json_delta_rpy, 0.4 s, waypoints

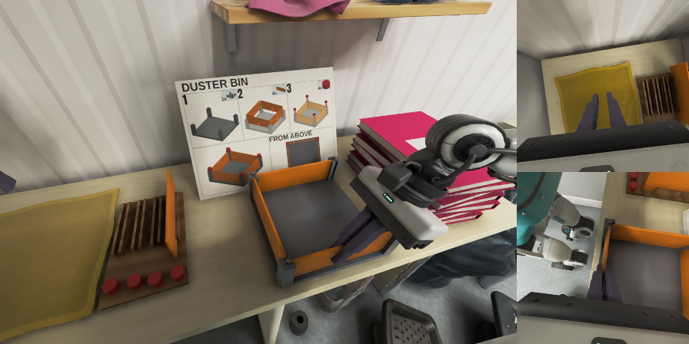R 297 -217 56, -1 43 -90, 100 2 0, 5. L 535 372 165, 25 1 -97, 2 -100 0, 20. Base. Head -15 42. Camera 151 -22 438, 72 -19 -67, -26 -97 0

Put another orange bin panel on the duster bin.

{"right": {"position": {"x": 0.1, "y": 0.0, "z": -2.7}, "rotation": {"roll": 0.2, "pitch": 0.0, "yaw": 0.0}, "grip": 0.16}, "base": {"forward": -0.1, "left": -0.1, "turn_left": 0.0}}
